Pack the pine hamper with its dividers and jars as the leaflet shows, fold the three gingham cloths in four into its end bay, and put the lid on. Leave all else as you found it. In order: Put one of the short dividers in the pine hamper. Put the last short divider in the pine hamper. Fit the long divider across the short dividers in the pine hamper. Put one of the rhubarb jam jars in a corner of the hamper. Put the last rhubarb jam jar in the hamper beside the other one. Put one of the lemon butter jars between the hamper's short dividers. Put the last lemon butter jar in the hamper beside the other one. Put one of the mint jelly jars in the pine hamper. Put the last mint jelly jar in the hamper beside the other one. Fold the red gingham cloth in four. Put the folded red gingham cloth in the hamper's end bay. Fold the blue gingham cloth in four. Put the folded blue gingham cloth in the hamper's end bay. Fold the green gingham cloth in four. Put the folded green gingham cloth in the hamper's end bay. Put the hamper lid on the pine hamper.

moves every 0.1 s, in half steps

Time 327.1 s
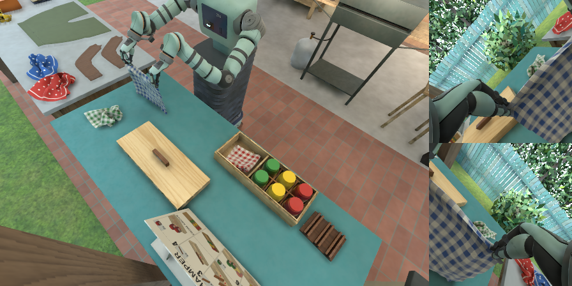C557 R401663474490599489433485427000t511536605i521540605m502543607e410659559 L440663438491599489567514572000t514466606i522459605m504460605e522663454

R488440487 L490442485
R491454491 L495456491
R495470495 L497470494
R498484500 L500484498
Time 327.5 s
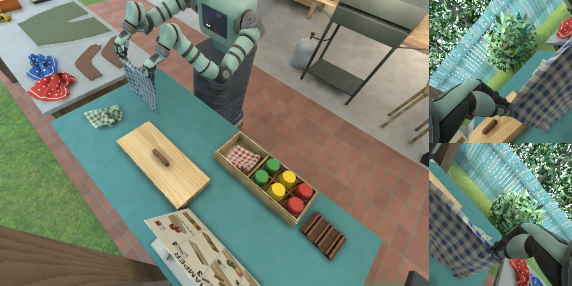C557 R398652471490599489433485427000t511536605i521540605m502543607e409653554 L437652435490599489567514573000t514466606i522459605m504460605e517656453

L502494500
hold
R502498502
hold
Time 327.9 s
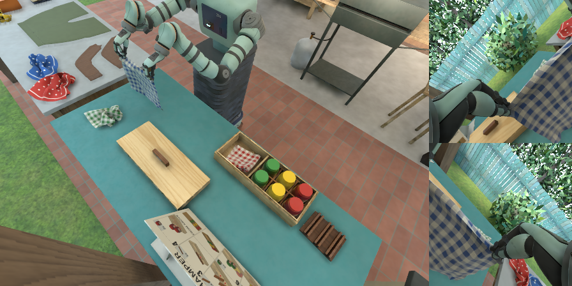C557 R398652471490599489433485427000t511536605i521540605m502543607e409653554 L437651434490599489567514573000t514466606i522459605m504460605e517656453

hold
hold
hold
hold
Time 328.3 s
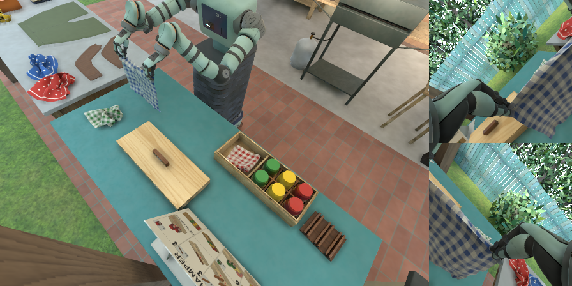C557 R398651471490599489433485427000t511536605i521540605m502543607e409652554 L437651434490599489567515573000t514466606i522459605m504460605e517656453

hold
hold
hold
hold
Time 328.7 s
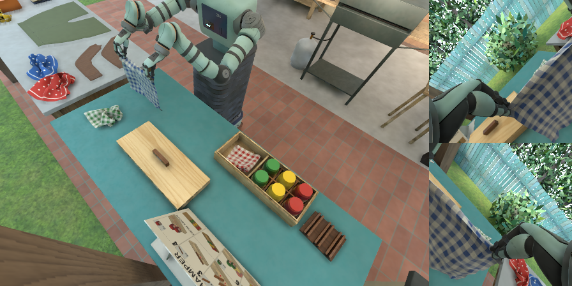C557 R398651471490599489433485427000t511536605i521540605m502543607e409652554 L437651434490599489567515573000t514466606i522459605m504460605e517656453

hold
hold
hold
hold
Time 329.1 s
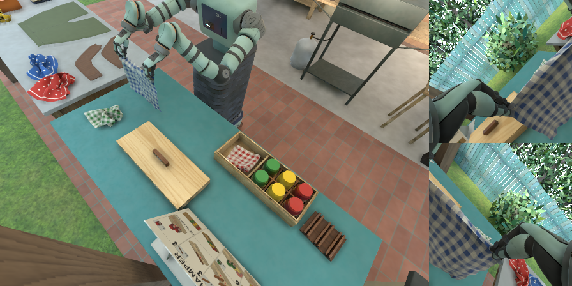C557 R398651471490599489433485427000t511536605i521540605m502543607e409652554 L437651434490599489567515573000t514466606i522459605m504460605e517656453

hold
hold
R503504504 L504504501
R505510505 L505510503
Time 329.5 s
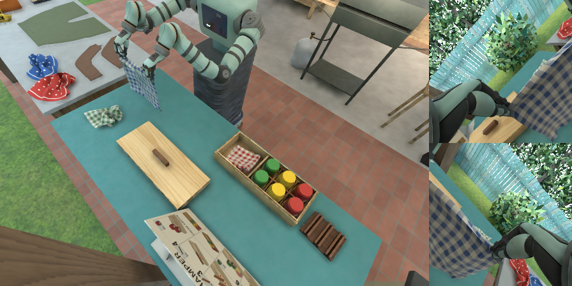C557 R399652471490599489433485427000t511536605i521540605m502543607e409653554 L437652435490599489567515573000t514466606i522459605m504460605e517656453

R507520509 L507520507
R510530511 L512530511500498502500
R514532514 L516532516
R519530520 L519530520
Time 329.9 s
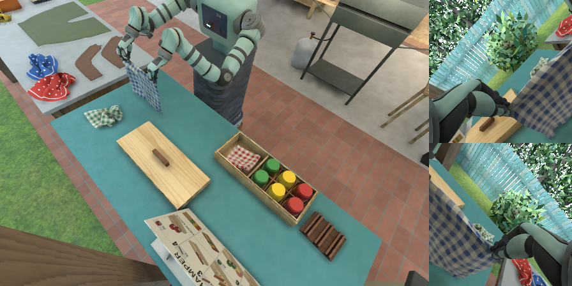C557 R401659473490599489433485427000t511536605i521540605m502543607e409657557 L440658437489599489566515573000t514466606i522459605m504460605e520661454

R524524525 L523524523
R528518528 L528520528e520524501
R529516532 L531518532
R529516532500500500500 L530518530
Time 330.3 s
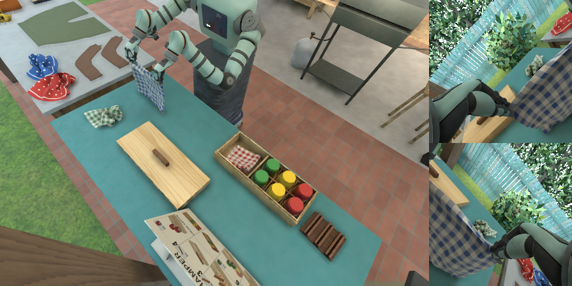C557 R406663480489599489433484427000t511536605i521540605m502543607e410663562 L445663443489599489566516573000t514466606i522459605m504460605e524667455

R531518532 L530518530
R531520532 L531518532
R531524532 L531522532
R531526532 L531526532
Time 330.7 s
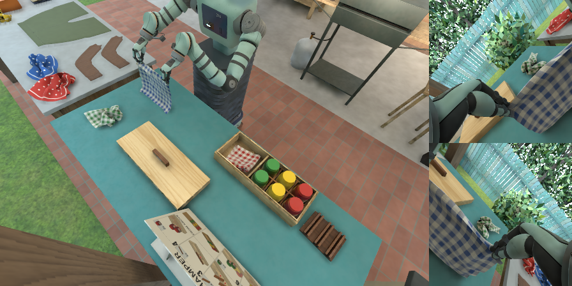C557 R413668486489599488433484427000t511536605i521540605m502543607e411668567 L451668450489599489566516573000t514466606i522459605m504460605e528674458

R529526532 L531526532
R528526530 L528526530
R530526530 L528526530
R528528530 L530528528
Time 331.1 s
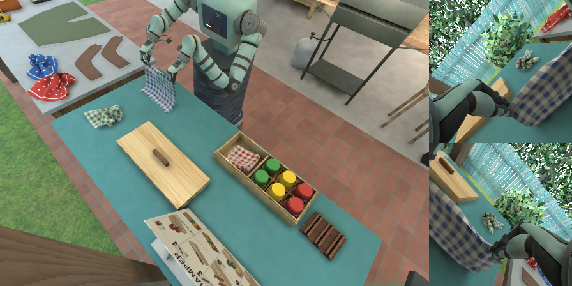C557 R419675493489599489433484427000t511536605i521540605m502543607e413674572 L457675456489599489567516573000t514466606i522459605m504460605e533680462

R526528529 L528530528
R526530529 L526530527
R526532527 L526532527
R526532527 L526532527e535514505
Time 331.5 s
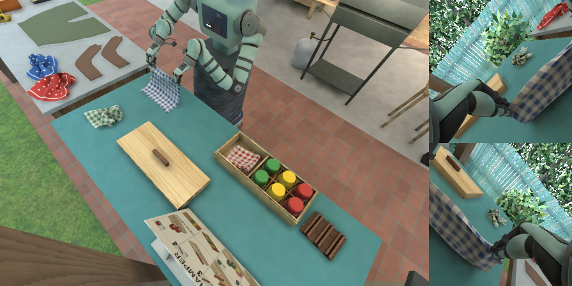C557 R424682499489599489433484427000t511536605i521540605m502543607e416679578 L463682462489599489567515573000t514466606i522459605m504460605e540686466

R524532525 L526532525e533512504
R521530523 L523528523
R517522518 L516520516
R512512513 L512512511
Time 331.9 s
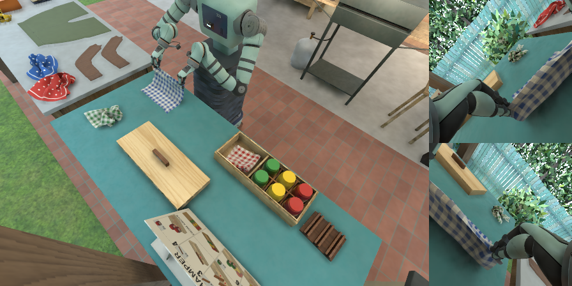C557 R428688503489599489433485427000t511536605i521540605m502543607e418683584 L467688466489599489566515573000t514466606i522459605m504460605e546689467

L507504505
L503500504
hold
hold
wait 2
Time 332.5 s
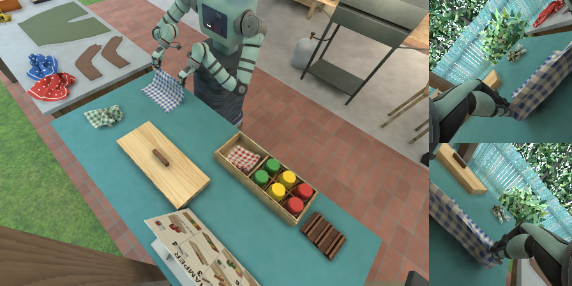C557 R428689503490599489433485427000t511536605i521540605m502543607e419683584 L467689467490599489567515573000t514466606i522459605m504460605e547689468

R498498498498500500500 L497498496498500502500
R493502495496500503500 L493502493496502503500
R488504489495500505500 L488504487493502505500
R484506484493500507500 L484506484493500507500
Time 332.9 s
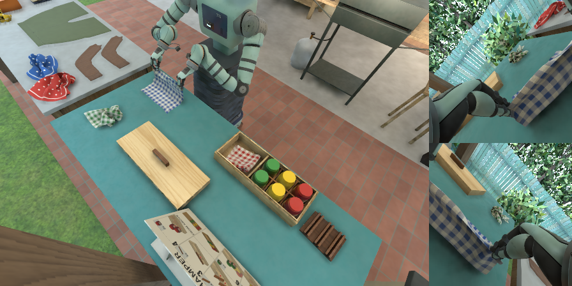C557 R426690501487598486433481428000t511536605i521540605m502543607e418682585 L465690465487598486567519572000t514466606i522459605m504460605e548687465

R481510482493500507500e483482508 L481508482493500507500
R479510483493500507500 L481510480491500507500
R482512484491500507500 L481512482491502507500
R482516486491500507500 L484514484493502507500
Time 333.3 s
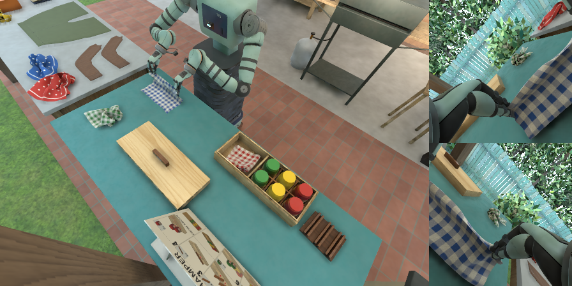C557 R422692497482597481434474429000t511536605i521540605m502543607e415679587 L461693461483597481566526571000t514466606i522459605m504460605e549684462

R482516486493500507500 L484516484493500507500
R482518486493500507500 L484518484493500507500
R484518486493500505500 L484518484493500507500
R484518486493500505500 L484518484493500507500
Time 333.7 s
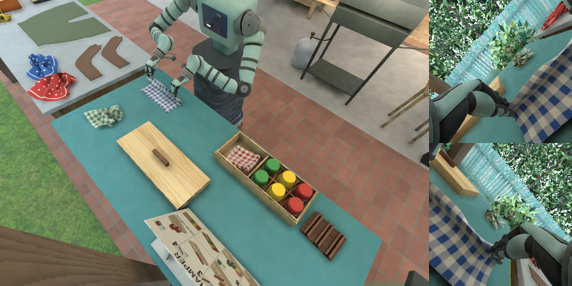C557 R417697493478594476436467431000t511536605i521540605m502543607e414679588 L456698457478594475564533569000t514466606i522459605m504461605e550683460

R486520486493498505500 L486518486493500507500e500490488
R488520487495498505500 L488520485495500505500
R488520489495500505500 L488520485495500505500
R488520489495500505500 L488520487495500507500
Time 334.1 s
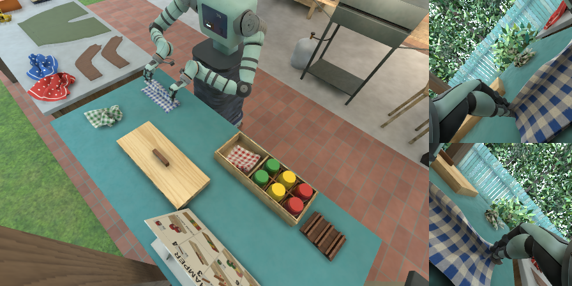C557 R414702490474592472437462432000t511536605i521540605m502543607e414679588 L452702453474592471563539568000t514466606i522459605m504461605e549682459

R490520489497500505500 L490520489
R493518491496500503500 L492518489496500503500
R493516493e497496494 L495516491
R493516495e497494494 L495516495
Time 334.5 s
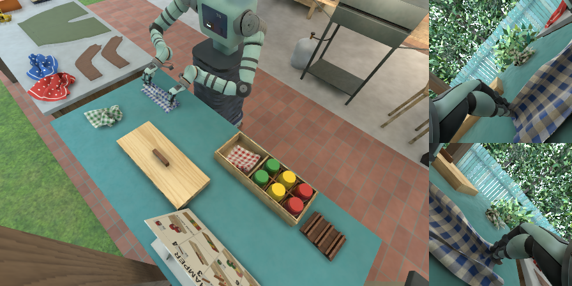C557 R412707488473591470438459433000t511536605i521540605m502543607e414679588 L450707451473591469562541567000t514466606i522459605m504461605e549682459

R495516495502500498500e499496492 L495516495504500497500
R497514496505500495500 L497514496505500495500
R498512498509500493500 L499512496507500493500
R500510500511500490500 L500510498511500490500
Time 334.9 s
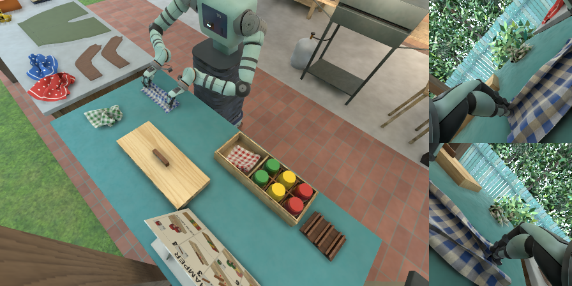C557 R411711487477594475436466431000t511536605i521540605m502543607e414678586 L450711450477594474564535569000t514466606i522459605m504461605e548681459

R500506500509500493500 L500506500509500493500
R500504502505500495500 L500502500505500495500
R500500502
L502498502
hold
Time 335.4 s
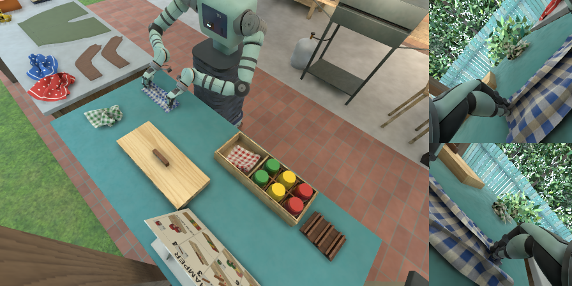C557 R411712487480595478435470430000t511536605i521540605m502543607e414678585 L449712450480595478565530570000t514466606i522459605m504461605e547681458

hold
R502492502502500498500 L502492502502500498500
R505484503503500495500 L505486503503500495500
R505476505507500495500 L507478505507500495500e495490491
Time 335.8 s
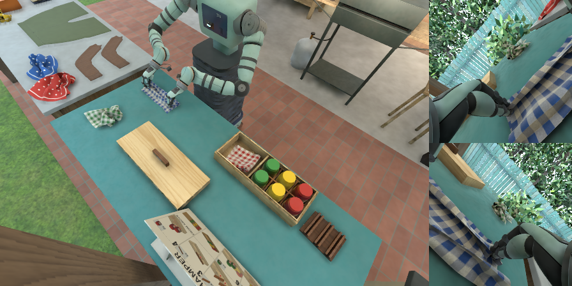C557 R412710487482596480434473430000t511536605i521540605m502543607e414678585 L450710451482596480565527571000t514466606i522459605m504461605e547681458

R507470505509500495500 L507470507509500493500
R509464507509500493500 L509466509509500493500
R512462511509498493500 L512462511507500493500
R514460514507500493500e489486493 L516460514507500493500
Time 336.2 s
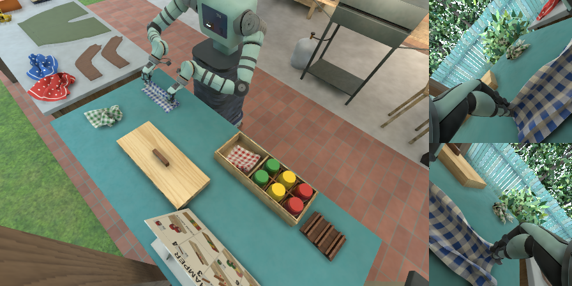C557 R414703489487598486434481427000t511536605i521540605m502543607e412676583 L452703453487598486567519572000t514466606i522459605m504461605e545679457

R519460518507500493500 L519458518507500493500
R519458520507500493500 L519458522507500493500
R519458522507500495500 L519460522505500493500e490496499
R521460521505500495500 L521460521505500493500
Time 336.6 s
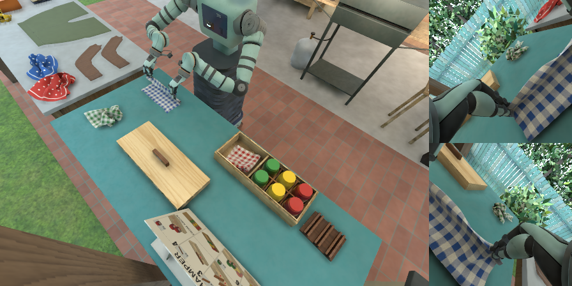C557 R418695494492599491433488427000t511536605i521540605m502543607e411674582 L456695457491599491568513573000t514466606i522459605m504460605e544679457

R523462523505500495500 L523462523505500493500
R526468527505500495500 L526468527505500495500
R528472528505500495500 L526472529505500495500
R528474530505500495500 L528474530503500495500
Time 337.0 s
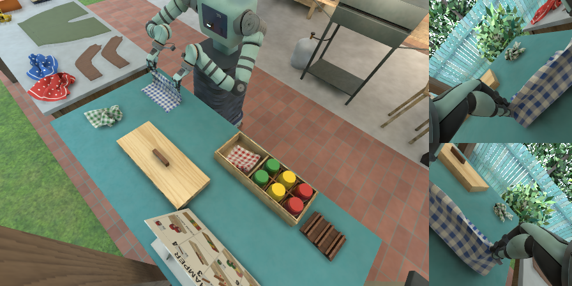C557 R423689499495600494433492427000t511536605i521540605m502543607e411674582 L461689462494600495568508573000t514466606i522459605m504460605e543681459

R528478530506500497500 L528478530503500495500
R526488529504500497500 L526488529
R524500525 L524500525
R523510523 L523510523e511510509
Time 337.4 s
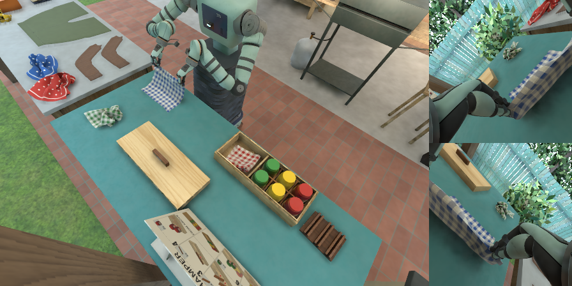C557 R429687505497600496433495426000t511536605i521540605m502543607e411674583 L467687469496600496568505573000t514466606i522459605m504460605e543684463

R521516521 L521516521e515510506
R519518518 L517518518e515508506
R514520514 L514520514502500498500e517506506
R510520511 L512520511e516504502
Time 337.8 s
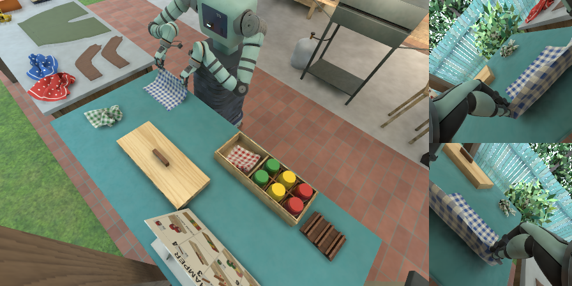C557 R432692509497600496433495426000t511536605i521540605m502543607e413677586 L470692473497600497568505573000t514466606i522459605m504460605e547686464

R509520509 L509520509500500500500e516502498
R507516505 L507516505
R505508503 L505508503
L502502502
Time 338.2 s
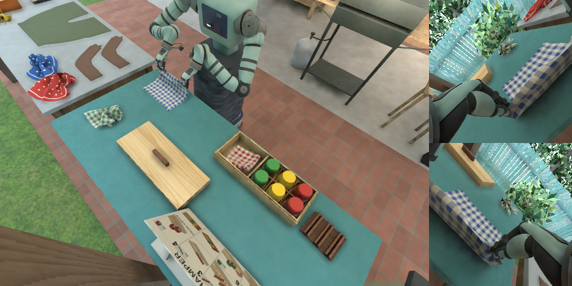C557 R433696510497600496432495426000t511536605i521540605m502543607e414679589 L471696474497600497568505573000t514466606i522459605m504460605e549687464

hold
hold
R498498498 L500498498
R495500495 L495500495
R493502491 L491500491
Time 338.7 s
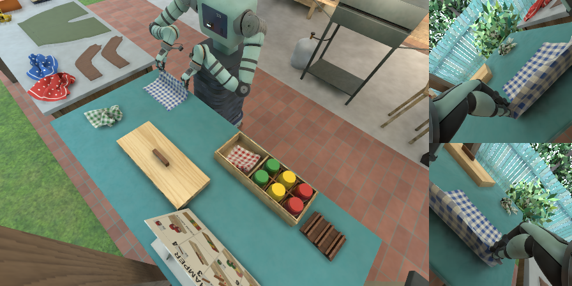C557 R433696509497600496433495426000t511536605i521540605m502543607e414679589 L471696473497600497568505573000t514466606i522459605m504460605e549686464

R488502489 L488500487
R486502486500502500500 L488502487500498500500
R486500486 L486502486
R484500484 L484500484
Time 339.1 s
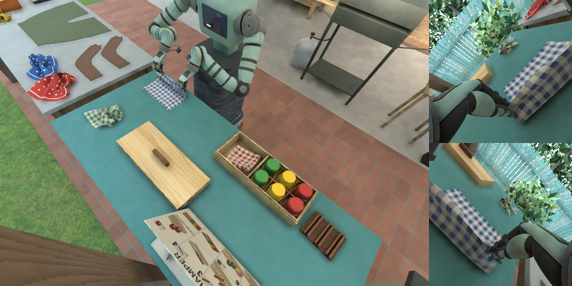C557 R429697506497600497432496427000t511536605i521540605m502543607e413678587 L468697470497600497568504574000t514466606i522459605m504460605e548685462

R481500482 L483498482
R481498480 L481498482
R479496481 L479498481
R479500483 L479500481498500502500
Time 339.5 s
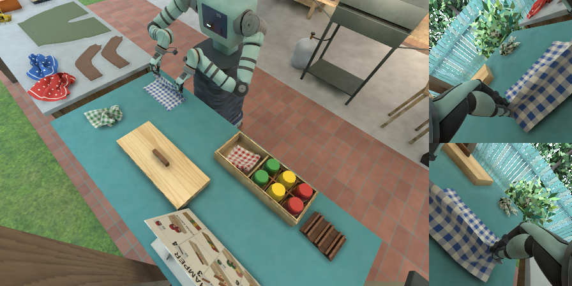C557 R425697501497600497432496427000t511536605i521540605m502543607e412676585 L463697465497600497568504574000t514466606i522459605m504460605e546683460

R481504482498500502500 L481504482
R482506484497500505500e494490497 L482506484496500503500
R482508484495500505500 L482508484495500505500
R482510486494500503500 L484510484495500505500
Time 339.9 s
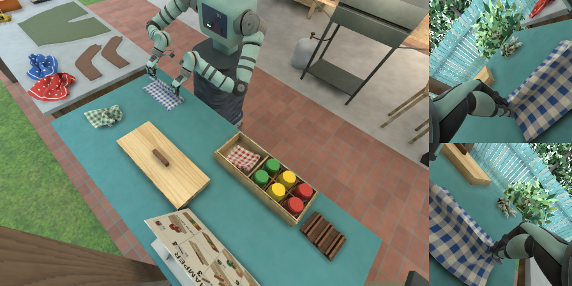C557 R420699497495600495432493427000t511536605i521540605m502543607e411675584 L458699461495600494567508574000t514466606i522459605m504460605e544681459

R484512486495500505500 L486512486497500505500
R486514488495500507500 L488514487495500507500
R488516489493498507500 L490516487493502507500
R491516491493500507500 L490516489493502507500
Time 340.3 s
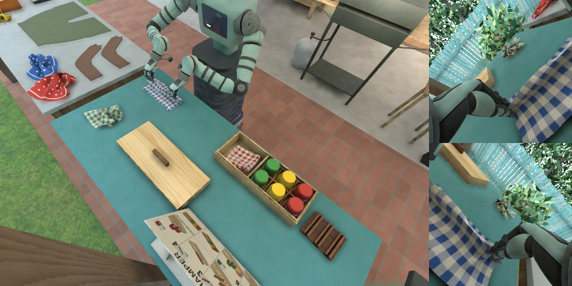C557 R417703494491599491433487427000t511536605i521540605m502543607e412675585 L455703458491599490567513573000t514466606i522459605m504460605e545680458

R493516491493500507500 L491516491493500507500e503496494
R493516491493500505500 L493516493495500505500
R493516493494500503500 L495516493495500505500
R495516497496500503500 L497516494
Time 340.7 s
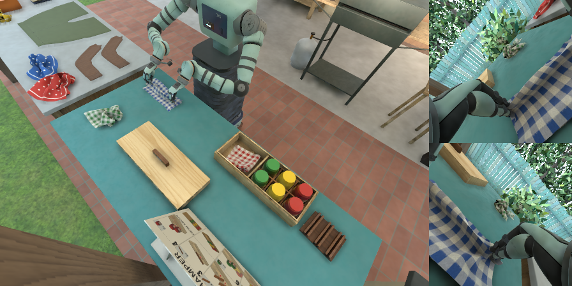C557 R415707492487598487433482428000t511536605i521539605m502543607e412676586 L453707456488598486567518572000t514466606i522459605m504461605e546680457

R498514498 L497514496
R497512496 L497512496
R497512496 L497512496
R500510498 L500510498
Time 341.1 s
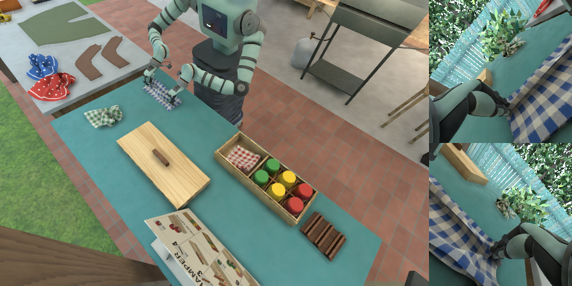C557 R414711491487598486433481428000t511536605i521539605m502543607e413677586 L452711455487598485567520572000t514466606i522459605m504461605e546680458

R500504500 L500504500
R500500500 L500500500
hold
hold
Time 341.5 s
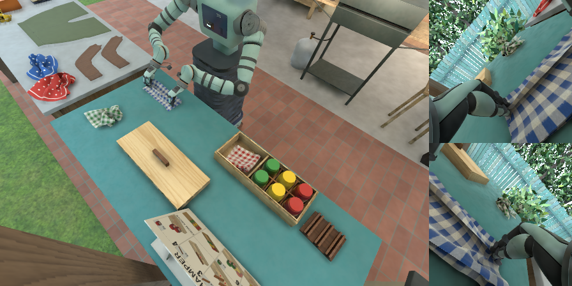C557 R413712490487598486433480428000t511536605i521539605m502543607e413677586 L452712454487598485567520572000t514466606i522459605m504461605e546680458

R502494502 L502494502
R502490502 L502490502
R502482502 L503484504
R502476502 L503476506
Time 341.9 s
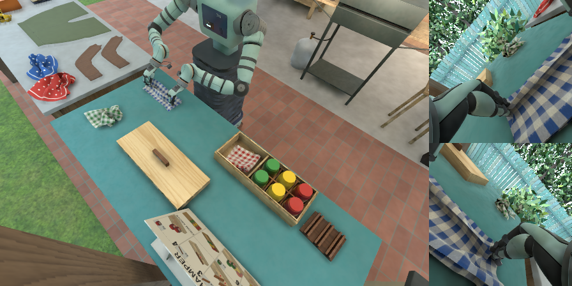C557 R414710491487598486433480428000t511536605i521539605m502543607e413677585 L452710455487598485567520572000t514466606i522459605m504461605e545680458

R504472501 L505472505
R506468503e491488495 L505468505500500502500e495492495
R507464505 L505464507e495492493
R507462507502500500500 L507462509502500498500e494494497
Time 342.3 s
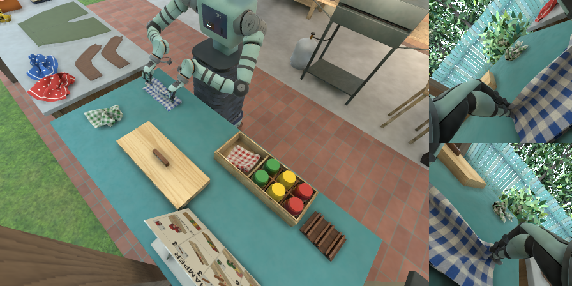C557 R415703491487598486433481428000t511536605i521539605m502543607e412675585 L453703456486598486567520572000t514466606i522459605m504461605e545679457

R510462511504500497500 L512462511e492496499
R512460513 L512460513504500497500
R514460512504500497500 L512462515504500497500
R514460514504500497500 L514462516503498495500
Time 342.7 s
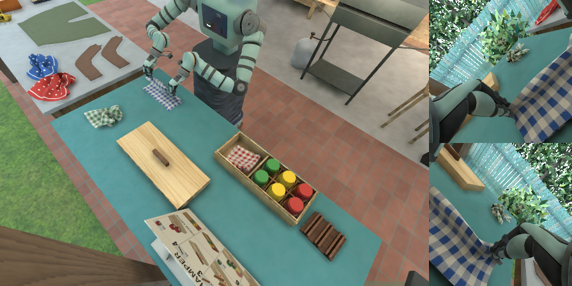C557 R417695494489599488433484428000t511536605i521539605m502543607e411674584 L455695459488599488567517572000t514466606i522459605m504461605e544679457

R517464518504500497500 L517464518
R519466520503500495500 L519466520504500497500
R523470523503500495500 L523470523503500495500
R526474525504500497500 L526476527503500495500e493506509
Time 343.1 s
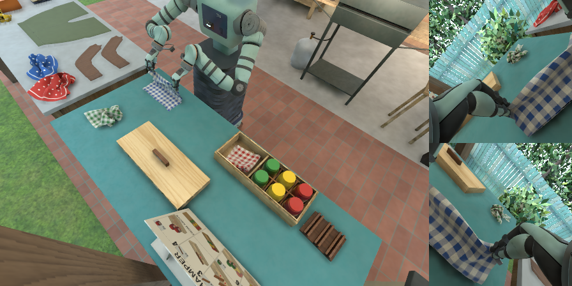C557 R421689498492599490433487427000t511536605i521539605m502543607e410674583 L459689463491599491567513573000t514466606i522459605m504461605e542681459

R526480527504500497500 L526480527
R526484527504500497500 L526484527502500498500
R526490529 L526490529
R528498528502500500500 L526496529502500498500
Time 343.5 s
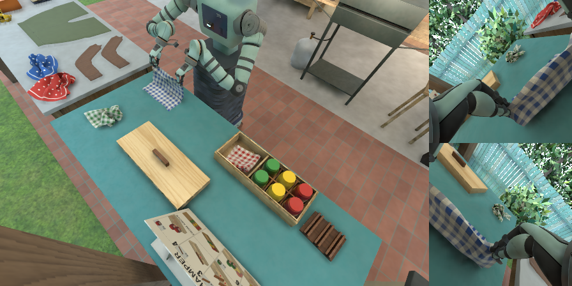C557 R427687505493599492433489427000t511536605i521539605m502543607e411675584 L465686469492599492567511573000t514466606i522459605m504460605e542684463

R528502528 L526502529
R526504527e503506510 L526504527
R526508525 L526508525
R523510523 L523510523e514512512
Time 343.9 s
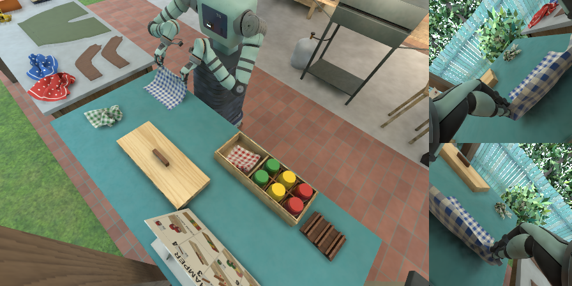C557 R432688510493599492433489427000t511536605i521539605m502543607e413677587 L470688474492599493567511573000t514466606i522459605m504460605e545688467

R521512521 L521512521e515508508
R519514520 L519514520e515506506
R517514518 L517516520e515506506
R517516518502500498500 L517516518e517506506
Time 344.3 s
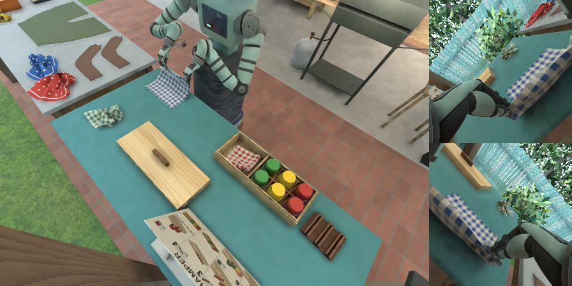C557 R436692514493599492433490427000t511536605i521539605m502543607e415679590 L474692479492599493567511573000t514466606i522459605m504460605e548690469

R516514516 L516514516e515504504
R514512514 L514512512e512502502
R509506509 L509508509e508500501
R507504505 L507504507e504500499
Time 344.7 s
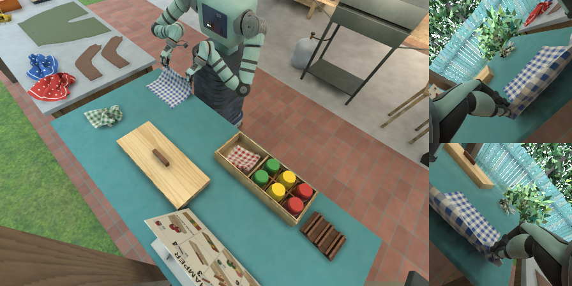C557 R438695517494600493433491427000t511536605i521539605m502543607e416681593 L476695481492599493567511573000t514466606i522459605m504460605e551691470

Le502500500
R502498502
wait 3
R500496500 L500496500
R498496498 L498496498
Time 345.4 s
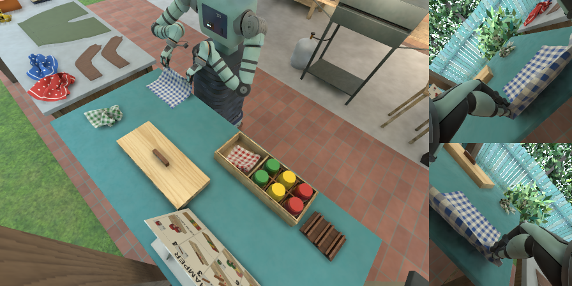C557 R438695517494600493433491427000t511536605i521539605m502543607e416681593 L476695482493599493567510573000t514466606i522459605m504460605e552691470

R495496495 L493496495502500498500
R493494491 L491494491
R490492487 L490492487
R488494485502500500500 L488494485502500498500
